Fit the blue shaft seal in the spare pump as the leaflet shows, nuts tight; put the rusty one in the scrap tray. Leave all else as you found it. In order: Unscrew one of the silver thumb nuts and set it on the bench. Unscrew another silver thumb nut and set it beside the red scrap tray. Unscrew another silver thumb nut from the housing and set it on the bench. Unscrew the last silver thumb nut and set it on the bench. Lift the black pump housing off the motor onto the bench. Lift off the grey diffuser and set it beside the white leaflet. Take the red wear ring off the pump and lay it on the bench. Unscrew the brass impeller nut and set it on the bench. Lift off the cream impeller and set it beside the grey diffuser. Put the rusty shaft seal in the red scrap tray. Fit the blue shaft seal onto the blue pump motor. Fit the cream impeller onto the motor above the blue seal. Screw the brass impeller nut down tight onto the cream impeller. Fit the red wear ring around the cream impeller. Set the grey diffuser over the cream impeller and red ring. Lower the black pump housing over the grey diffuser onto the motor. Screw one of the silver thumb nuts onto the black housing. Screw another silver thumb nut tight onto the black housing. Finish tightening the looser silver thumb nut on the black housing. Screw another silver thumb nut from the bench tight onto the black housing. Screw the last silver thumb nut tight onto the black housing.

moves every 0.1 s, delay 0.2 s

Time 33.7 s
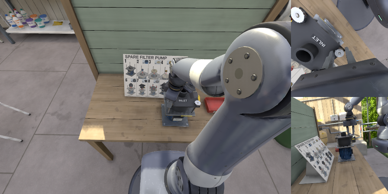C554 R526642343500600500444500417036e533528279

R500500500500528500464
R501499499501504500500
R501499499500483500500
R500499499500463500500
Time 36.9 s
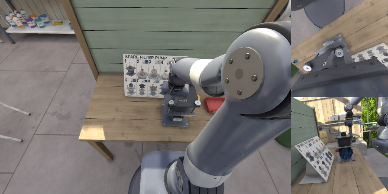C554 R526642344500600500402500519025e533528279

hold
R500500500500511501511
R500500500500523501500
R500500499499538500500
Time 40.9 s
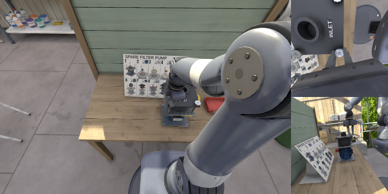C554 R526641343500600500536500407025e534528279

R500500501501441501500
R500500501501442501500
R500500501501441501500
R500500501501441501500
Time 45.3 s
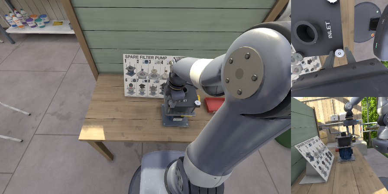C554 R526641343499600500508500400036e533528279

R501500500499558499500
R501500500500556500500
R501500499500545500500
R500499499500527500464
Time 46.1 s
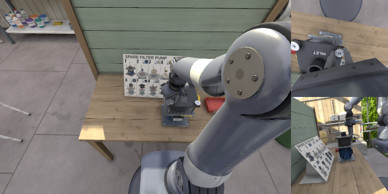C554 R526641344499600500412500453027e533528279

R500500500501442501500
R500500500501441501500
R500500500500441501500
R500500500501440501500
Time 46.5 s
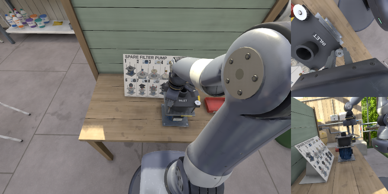C554 R526641344500600500470500405025e533528279

R500500500501442501500
R500500500501442501500
R500500500501441501500
R500500500501441501500
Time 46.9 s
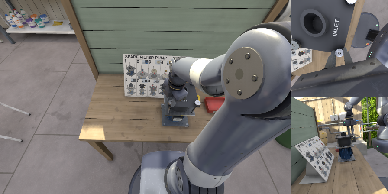C554 R526641343500600500556500417025e533528279

R500500501501441501500
R500500501500442502500
R500500501500441502500
R500500501501442502500
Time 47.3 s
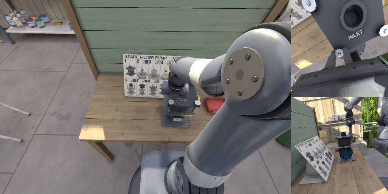C554 R526641343501600500600499492025e533528279

R500500501501441502500
R499500501500441501500
R499500500500441501500
R499500500500441502500
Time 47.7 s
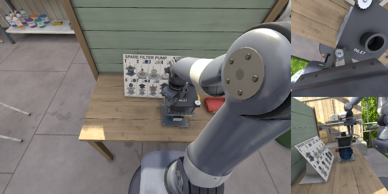C554 R526641343500600500569500572025e533528279

R499500500500442502500
R499500500500442501500
R499500500500441501500
R499500500500441502500
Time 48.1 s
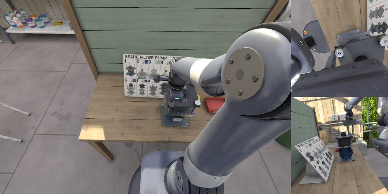C554 R526641343500600500487500599025e533528278

R499500500500442501500
R499500500500445501500
R499500500500456502500
R499500499500470501500
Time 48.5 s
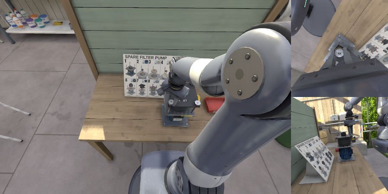C554 R526641344501600500415501553025e533528279

R499500499500485501500
hold
hold
R500500500500500500500
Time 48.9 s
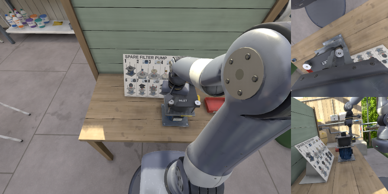C554 R526641344501600500401501517025e533528278

hold
hold
hold
R500500500500500500500
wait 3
R500500500500502500511
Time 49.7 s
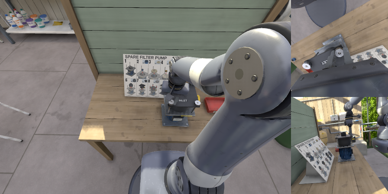C554 R526641344501600500401501516025e533528279

R500500500500511501500
R500500499500523501500
R500499499500539500500
R500499499500552500500
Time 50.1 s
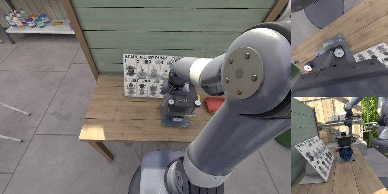C554 R526641344500600500404500528036e533528279

R501500500500557500500
R501500500499559500500
R500500499499558500500
R500500499499559499500
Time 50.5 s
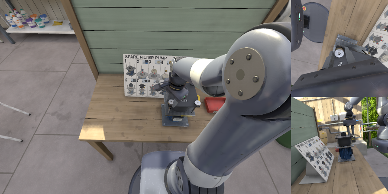C554 R526641344499600500451499587036e534528278

R501500500499559499500
R501500500500558500500
R501499499500558500500
R500499499499559500500
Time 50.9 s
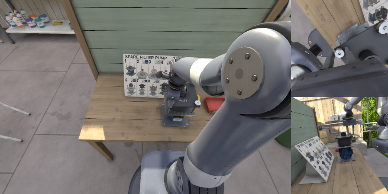C554 R526641344500600500537500593036e533528279

R500500500499558499500
R500500500499559499500
R501500500500558500500
R501500500500559500500
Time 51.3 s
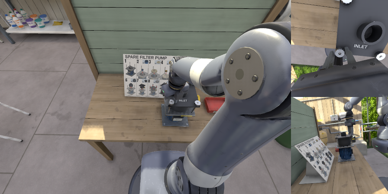C554 R526641343500600500596500529036e533528278

R500499499500559500500
R500499499499559500500
R501500500499559500500
R501500500500559499500
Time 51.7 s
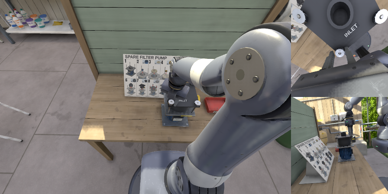C554 R526641343499600500583501444036e533528278

R500500500500558499500
R500499499500556500500
R501500500500543500500
R501500500500527500464
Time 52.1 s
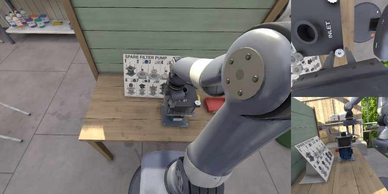C554 R526641344500600500508500400036e533528278

R500500500500505500500
R500499499500483500500
R501499500500462500500
R501499500500448501500
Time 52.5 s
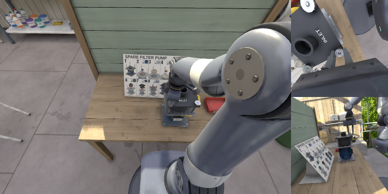C554 R526641343500600500481500402026e533528278

R501499500500443501500
R501498500501441500500
R501498500501440501500
R500498501501442501500
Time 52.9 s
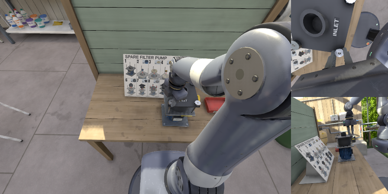C554 R526641343500600500555500417025e534528278

R500498501501442501500
R500498501501442501500
R500498501501441501500
R500498501501441502500
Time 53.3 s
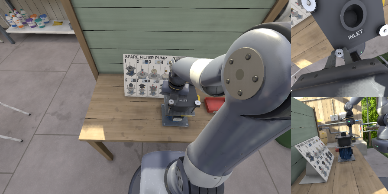C554 R526641343500600500600500491025e533528278

R499497501501441502500
R499497501500441502500
R499497501500440502500
R499497501501441502500
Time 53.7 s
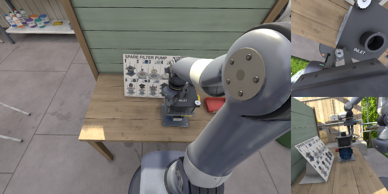C554 R526641343500600500570500572025e533528278

R499497500501442502500
R499497500500442501500
R499497500500441501500
R499496500501442502500
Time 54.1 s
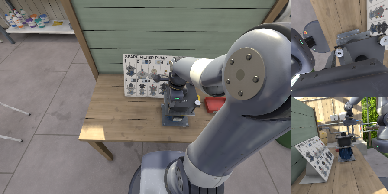C554 R527641343500600500487500599025e533528278

R499497499501441501500
R499499499501443501500
R499499500500456500500
R500499499500470500500
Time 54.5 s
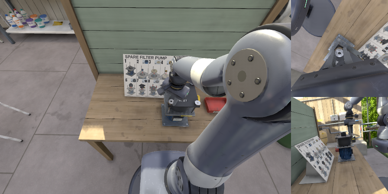C554 R526640344500600501415500553025e533528278

R500500499500485501500
R500500499500496501500
hold
hold
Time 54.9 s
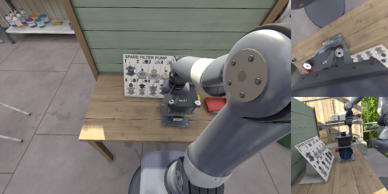C554 R526640344499600500402499518025e534528277

R500493499
R500486499
R500477499
R498471499500502500500
R490474498500508500500
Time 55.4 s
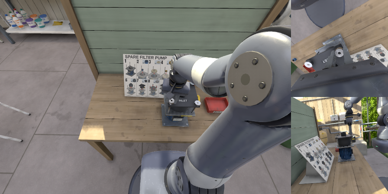C554 R526637343499600500402499518025e534528275

R480485496499516500500
R469501493499526500500
R461517491500533500500
R462527491500538500500
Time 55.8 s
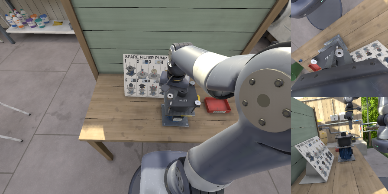C554 R521627342500600500405500530025e534527269

R468532493500540500500
R475535494500540500500
R478537495500541500500
R482537496500541500500
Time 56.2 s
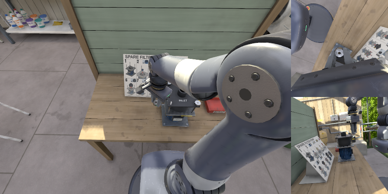C554 R505637339500600500435500576025e530528275

R485538496500541500500
R487539496500540501500
R489540497500540501500
R491541498500541500500
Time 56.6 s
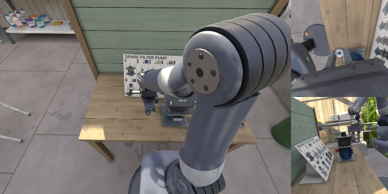C554 R497655337501600500491500600025e522532287

R492543498500540500500
R494546498500539500500
R496550498500540500500
R497548499500535500500
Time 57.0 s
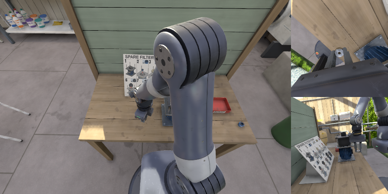C554 R492673336500600500549500587025e512540302

R499544499500528500500
R500530499501515500500
R501518499501505500500
R501510500
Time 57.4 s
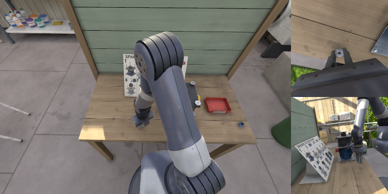C554 R490695335500600499586500550025e502554317

R501506500
hold
hold
hold
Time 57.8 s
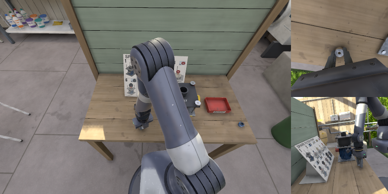C554 R490701335500600500589500546025e499559321

hold
hold
R501499499
hold
hold
R501499499500500500519
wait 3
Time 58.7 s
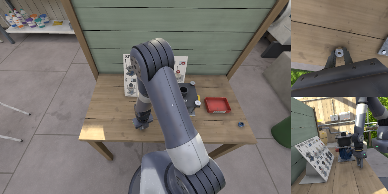C554 R490701335500600500589500546028e499559321

R501498500
R501490500500501500500
R501479500500503500500
R502464500500511500500
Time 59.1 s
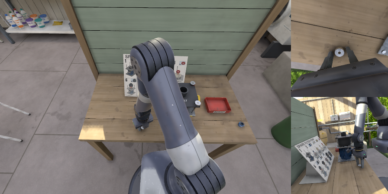C554 R490701335500600500589500546044e499559321

R504453499500521500500
R508447500500528500500
R512447500500532500500
R516446501500537500500
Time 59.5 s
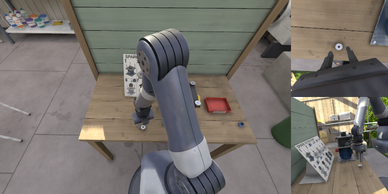C554 R491686335500600500595500530044e506547311

R520447502499539500500
R523451502499539500500
R526453503500540499500
R529458503500540499500
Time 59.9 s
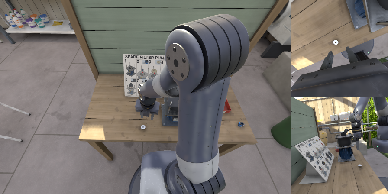C554 R498663336500600500597500477044e520534293

R532461503500540500500
R535463503500541500500
R537466504499540499500
R541469505499539499500
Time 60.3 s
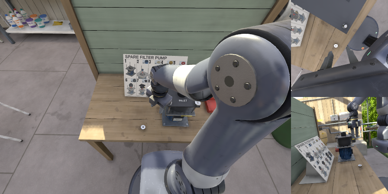C554 R510643337499600500566501425044e530528277

R544471505500540499500
R548475505500540499500
R552479506500538499500
R554487507500535499500
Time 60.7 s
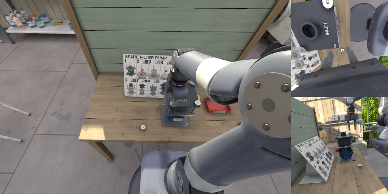C554 R528629339499600500510500401044e535527267

R553495506500532499500
R544507505499526500500
R531520504499519500500
R517531503500511499500
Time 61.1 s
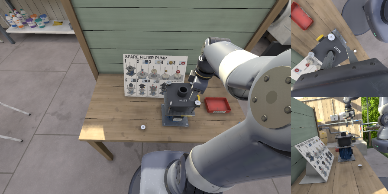C554 R551622342499600500457500410044e536527267

R506537501
R501532499
R500521499
R500513500
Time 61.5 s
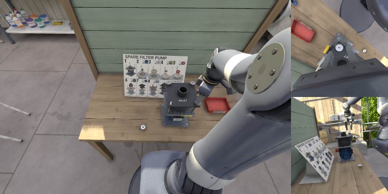C554 R560635343499600499440499420044e540528277

R500508500
R500504500
hold
R500500499500501500500
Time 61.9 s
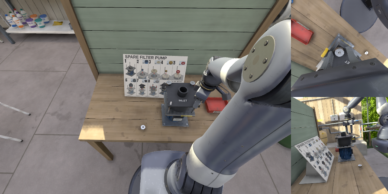C554 R560642343500600500441499419044e541529281

hold
hold
hold
R500499500500500500492
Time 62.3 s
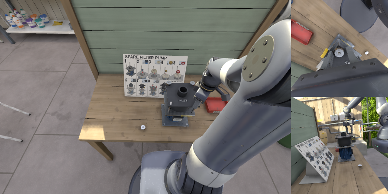C554 R560642343500600500440499420044e541529281

R501500500500499500460
R501500500501499500460
hold
hold
R500499500500499500500
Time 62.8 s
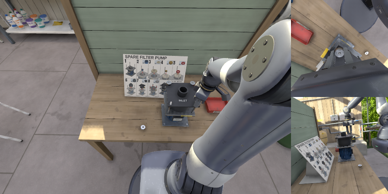C554 R560642343500600500441500419028e541529281

R500499500500492500500
R500499500500481500500
R500499500500464500500
R500499500500449500500
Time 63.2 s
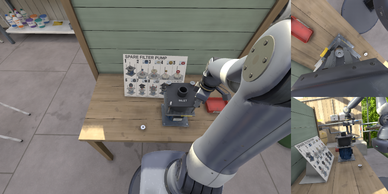C554 R560642343500600500448500414027e541529281

R500499500501443500500
R500499500501441500500
R500499500501441500500
R500499500500441501500
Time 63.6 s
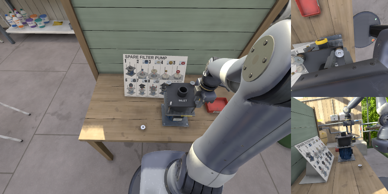C554 R560642343500600500522500402027e541529281

R500499500500441501500
R500499500501442501500
R500499500501442501500
R500499500501441501500
